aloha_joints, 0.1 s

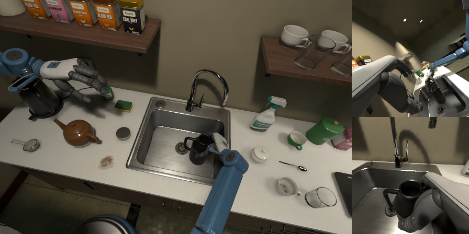R joints 3 33 17 80 67 -61 -6, 682 -555 898, 10 54 -83, 98 -19 0, 106, tips 22 3 177, 30 130 178, 6 131 178, -18 126 173, -39 129 154. L joints 78 47 -92 109 -24 22 99, 637 -55 1246, 5 -66 -75, -6 75 -66, 102, tips 22 -4 177, 33 -128 178, 9 -128 178, -14 -57 94, -30 -55 85. Torso joints 583. Camera 211 -446 1775, 59 6 -81, 18 -98 6
[1.366, 0.814, -1.601, 1.905, -0.420, 0.388, 1.736, 0.75, 0.022, -0.004, 0.177, 0.033, -0.128, 0.178, 0.009, -0.128, 0.178, -0.014, -0.057, 0.094, -0.030, -0.055, 0.085, 0.059, 0.573, 0.302, 1.394, 1.175, -1.073, -0.113, 0.78, 0.022, 0.003, 0.177, 0.030, 0.130, 0.178, 0.006, 0.131, 0.178, -0.018, 0.126, 0.173, -0.039, 0.129, 0.154, 0.583]

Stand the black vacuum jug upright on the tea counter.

[1.365, 0.814, -1.601, 1.905, -0.420, 0.388, 1.735, 0.75, 0.022, -0.004, 0.177, 0.033, -0.128, 0.178, 0.009, -0.128, 0.178, -0.014, -0.058, 0.093, -0.030, -0.055, 0.084, 0.059, 0.580, 0.303, 1.407, 1.173, -1.081, -0.097, 0.66, 0.023, 0.042, 0.174, 0.029, 0.110, 0.178, 0.006, 0.121, 0.177, -0.018, 0.121, 0.173, -0.039, 0.129, 0.154, 0.583]
